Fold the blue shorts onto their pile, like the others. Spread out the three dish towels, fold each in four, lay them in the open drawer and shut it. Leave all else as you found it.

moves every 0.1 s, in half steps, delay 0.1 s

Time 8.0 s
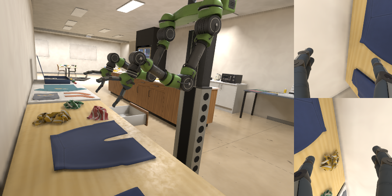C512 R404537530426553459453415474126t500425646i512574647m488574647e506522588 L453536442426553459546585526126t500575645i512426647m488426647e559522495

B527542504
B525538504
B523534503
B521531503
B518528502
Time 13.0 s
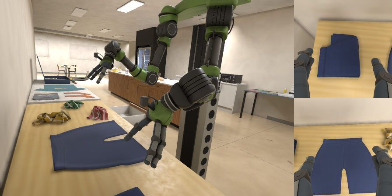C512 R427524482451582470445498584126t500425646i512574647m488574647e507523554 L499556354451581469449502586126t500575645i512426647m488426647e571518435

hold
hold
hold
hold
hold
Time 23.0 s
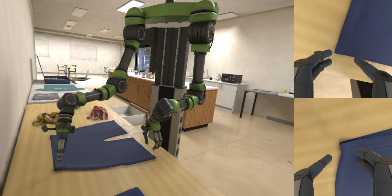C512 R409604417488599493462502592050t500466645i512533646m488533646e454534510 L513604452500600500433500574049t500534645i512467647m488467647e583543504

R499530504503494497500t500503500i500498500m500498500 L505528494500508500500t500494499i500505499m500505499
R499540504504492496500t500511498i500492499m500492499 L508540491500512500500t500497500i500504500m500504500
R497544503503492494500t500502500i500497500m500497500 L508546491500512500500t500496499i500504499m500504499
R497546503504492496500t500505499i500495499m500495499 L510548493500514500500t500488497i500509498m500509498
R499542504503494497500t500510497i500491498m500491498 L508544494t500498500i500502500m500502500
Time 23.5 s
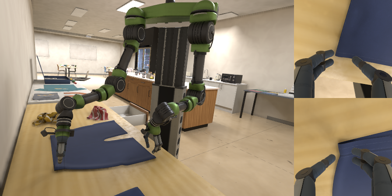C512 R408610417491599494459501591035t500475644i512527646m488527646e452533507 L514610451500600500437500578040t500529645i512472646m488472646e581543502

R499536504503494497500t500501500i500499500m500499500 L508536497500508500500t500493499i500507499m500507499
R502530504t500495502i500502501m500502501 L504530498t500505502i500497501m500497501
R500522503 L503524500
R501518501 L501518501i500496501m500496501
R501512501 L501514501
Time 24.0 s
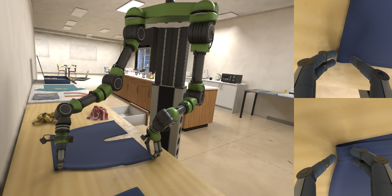C512 R408617418493600496456501590034t500474645i512525646m488525646e448530503 L515617450500600500441500581032t500525645i512476646m488476646e580543501

hold
R501502501
hold
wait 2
R501504501 L501504501
R501508501 L501508501
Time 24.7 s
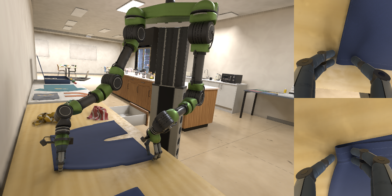C512 R408619417493600496456501590035t500473646i512526646m488526646e448529502 L515619450500600500441500581036t500527645i512474646m488474646e579543501

hold
L500504500
hold
Rm500501501
hold
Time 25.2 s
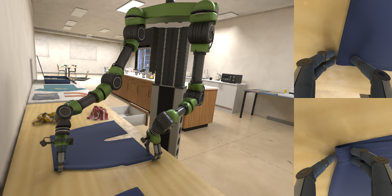C512 R408620417493600496456500590036t500473646i512526646m488526646e447528501 L515620450500600500441500581036t500527645i512474646m488474646e579543500

hold
R503506503i500501501 L501504501
R503510503m500501502 L501506501
hold
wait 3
R500508506t500502499i500498499m500499500 L500504503t500498500i500502500m500502500
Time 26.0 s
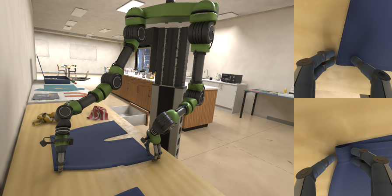C512 R408620417493600496456500590036t500473646i512526647m488526646e447528501 L515620450500600500441500581035t500527645i512474646m488474646e579543500

R499506507t500507498i500494498m500495499 L499504504t500493498i500506499m500506499
R499504507t500502500i500498500m500499501 L497504506t500484495i500513497m500512497
R499504507t500510497i500492498m500493499 L497502506t500482494i500515496m500514496
R499504507t500519492i500484495m500485496 L499502507t500477490i500518493m500518493
R498504509t500525488i500479492m500479493 L499500507t500481491i500516494m500516494
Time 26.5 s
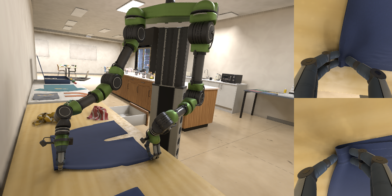C512 R408620418493600496456500590016t500485642i512517644m488519644e447529502 L515621451500600500441500581001t500508639i512490642m488489642e579543500

R499502507t500519491i500483494m500482494 L499500507t500489496i500510497m500510497
R498498509t500511496i500488497m500488497 L499498507t500494499i500507499m500506499
R498498509i500489497 L499498507t500495499i500506499m500505499
Rt500511496i500488496m500488496 L496498507t500493498i500508498m500507499
R496500507t500513495i500488495m500488495 L496500507
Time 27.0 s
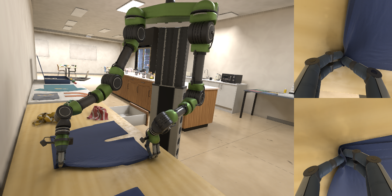C512 R407620419493600496456501590000t500494639i512508643m488510643e447529503 L514621452500600500441500581000t500506640i512491643m488492643e580543501

Ri500487495m500487495 L496500507t500490496i500510496m500509497
R496500507t500514493i500486494 L497500506t500485492i500514494m500513494
R498500509t500514493m500486494 L499500507t500484491i500515493m500514493
R498500509t500515493i500485494m500485494 L499500507
R496500507 L498500509i500515493
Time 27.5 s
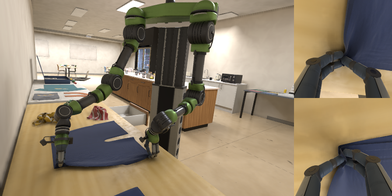C512 R406620420493600496456501590000t500495640i512509644m488509644e447530504 L514621453500600500441500581000t500505640i512492644m488493643e580543501

R497500506t500515492i500484493
Rt500516491m500484493
Lt500484491
Ri500484492
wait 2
R500496503 L499488504499500501500
R499488504499500501500 L496474507497498503500
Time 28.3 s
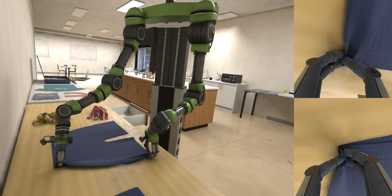C512 R406620421493600496456501590000t500495640i512508644m488509644e447530504 L513621454500600500441500581000t500505640i512492644m488493643e580543501

R500476506 L493454513496496504500
R499464507 L492440517496496507500
R499456507497500503500 L488430522496494507500
R498456509 L486428525496494507500
R498460509499498504500 L483430530495494509500i500515493
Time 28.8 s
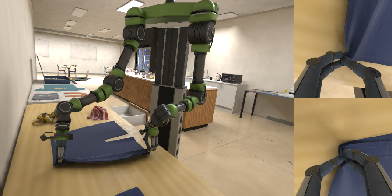C512 R406615422492600495456501590000t500495640i512508644m488509644e449532507 L511611456497600498439500579000t500505640i512492644m488493643e584543504

R495464509 L479434535495494509500
R496466510499498504500 L478436539496494510500
R495466512 L476436541496494510500
R495466512497498503500 L475436542495494512500
R495466512499496501500 L475436542493494510500
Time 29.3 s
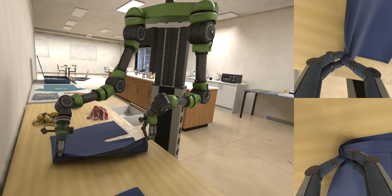C512 R405608423490599494455501589000t500495640i512508644m488509644e452534511 L507598463491599494436499577000t500505640i512492644m488493643e590541507

R496468513499496501500 L475438542493494510500
R493468513500496503500 L475440545496494510500
R494470516499496504500 L471444547496494510500
R492472517 L470448551496494510500
R491472519499496504500 L468452552496494510500
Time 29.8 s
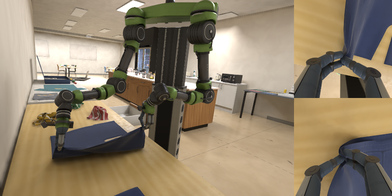C512 R403602426488599493452501588000t500495640i512508644m488509644e453536514 L502586471485598490433497574000t500505640i512492644m488493643e596540507

R491472519 L467452554496494510500
R491472519497496503500 L467452554496494510500
R491474519 L467454554496494510500
R492478517497498503500 L472460548496494510500
R493482513500498503500 L478468539
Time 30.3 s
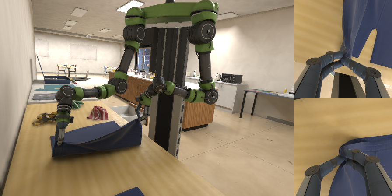C512 R401597429486599491450501587000t500495640i512508644m488509644e454537517 L495577481479597486430495571000t500505640i512492644m488493643e600540502

R498488509 L486480525
R499492504 L493488513500498503500
R500496503
hold
hold
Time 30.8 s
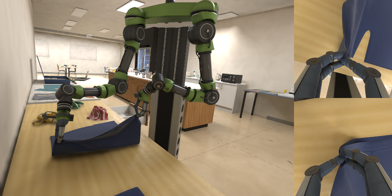C512 R401595430486599491450500586000t500495640i512508644m488509644e454537518 L492574485477596485429494570000t500505640i512492644m488493643e600540500

hold
hold
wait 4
B500499500
B496494500
B490483500
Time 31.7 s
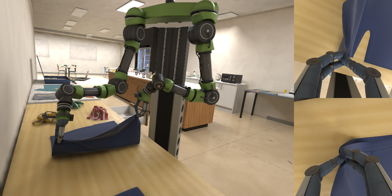C512 R400595431485599491450500586000t500495640i512508644m488509644e454537518 L492574485477596485429493570000t500505640i512492644m488493643e600540500

B482471500
B476459500
B471451500
B468446500
L497500503 B467444500
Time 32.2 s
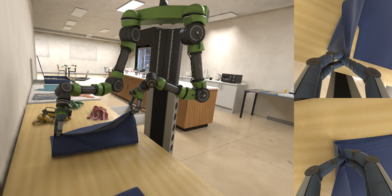C512 R387595452486599491450500586000t500495640i512508644m488509644e441537540 L479574507477596485429494570000t500505640i512492644m488493643e587540521

B468445500
B471449500
B475457500
B480467500
B486478500
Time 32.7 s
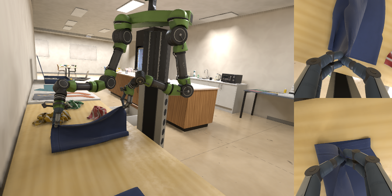C512 R371595476486599491450501586000t500495640i512508644m488509644e426537563 L463574531477596485429494570000t500505640i512492644m488493643e571540545

B494490500
hold
hold
hold
hold
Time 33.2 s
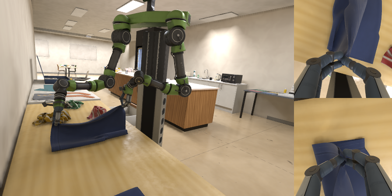C512 R371595478485599491450500586000t500495640i512508644m488509644e424537565 L463574532477596486429493570000t500505640i512492644m488493643e570540548

hold
hold
hold
hold
hold
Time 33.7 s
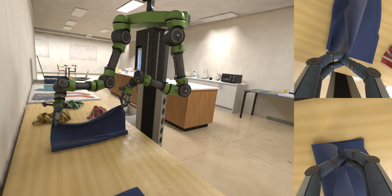C512 R370595478486599491450500586000t500495640i512508644m488509644e424537566 L462574533477596485429494570000t500505640i512492644m488493643e570540547

hold
hold
hold
hold
hold
